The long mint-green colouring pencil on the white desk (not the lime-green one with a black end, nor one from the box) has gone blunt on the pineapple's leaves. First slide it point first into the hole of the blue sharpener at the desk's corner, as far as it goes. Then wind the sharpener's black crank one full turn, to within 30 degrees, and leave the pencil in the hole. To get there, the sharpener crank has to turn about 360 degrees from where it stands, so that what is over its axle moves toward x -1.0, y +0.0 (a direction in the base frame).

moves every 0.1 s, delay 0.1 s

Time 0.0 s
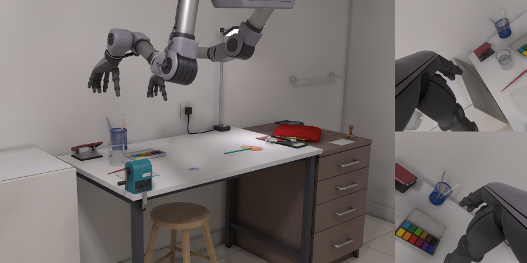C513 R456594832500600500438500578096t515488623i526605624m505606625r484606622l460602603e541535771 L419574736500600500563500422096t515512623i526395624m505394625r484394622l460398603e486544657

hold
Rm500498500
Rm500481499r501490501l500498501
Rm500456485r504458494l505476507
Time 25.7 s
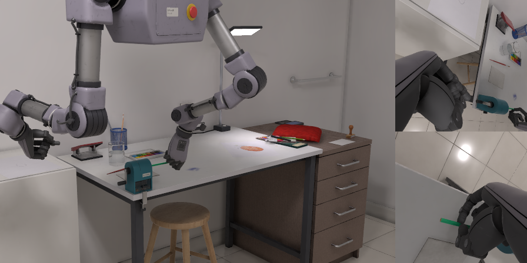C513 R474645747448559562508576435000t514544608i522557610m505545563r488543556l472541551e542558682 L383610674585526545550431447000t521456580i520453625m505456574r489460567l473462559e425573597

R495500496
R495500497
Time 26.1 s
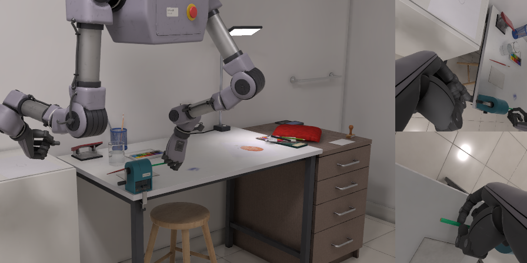C513 R472645746448559562508576435000t515544608i522557610m505545563r488543556l472541551e540559680 L383610674585526545550431447000t521456580i520453625m505456574r489460567l473462559e425573597

R496500496
R496500497
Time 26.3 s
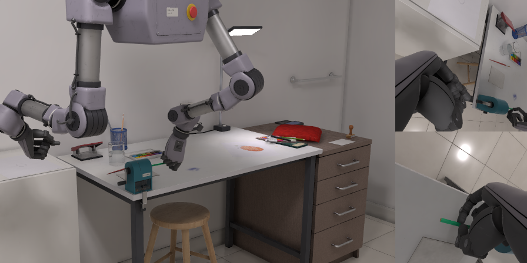C513 R471645745448559562508576435000t515544608i522557610m505545563r488543556l472541551e540559679 L383610674585526545550431447000t521456580i520453625m505456574r489460567l473462559e425573597

R495500497
R495500497
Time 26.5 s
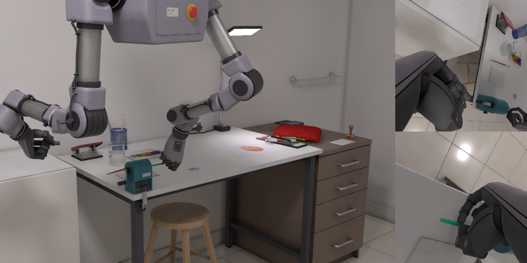C513 R470645744448559562508576435000t515544608i522557610m505545563r488543556l472541551e539559678 L383610674585526545550431447000t521456580i520453625m505456574r489460567l473462559e425573597

R500500500
hold
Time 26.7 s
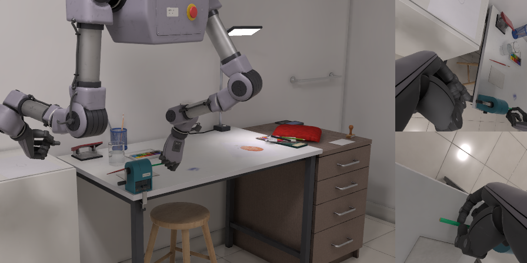C513 R470645744448559562508576435000t516544608i522558610m505545563r488543556l472541551e539559678 L384610675585526545550431447000t521456580i520453625m505456574r489460567l473462559e425573597

hold
hold
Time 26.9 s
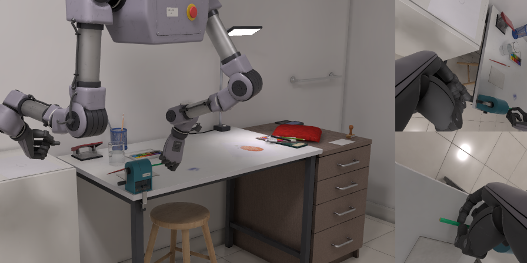C513 R470645744448559562508576435000t516544608i522558610m505545563r488543556l472541551e539559678 L383610674585526545550431447000t521456580i520453625m505456574r489460567l473462559e425573597

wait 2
L502504498501499500500
Rt503511493i499488492 L504509496502498500500
